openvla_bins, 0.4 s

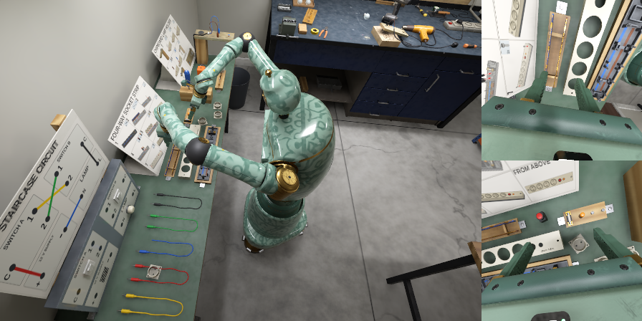R -256 -274 1308, -41 47 78, 11 -83 55, 110. L -318 -75 1172, -6 56 83, 99 12 -2, 50. Base. Camera 1085, 6 -56 -83

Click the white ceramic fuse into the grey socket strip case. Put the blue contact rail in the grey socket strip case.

128 128 128 128 128 128 255 128 128 128 128 128 128 116 147 109 131
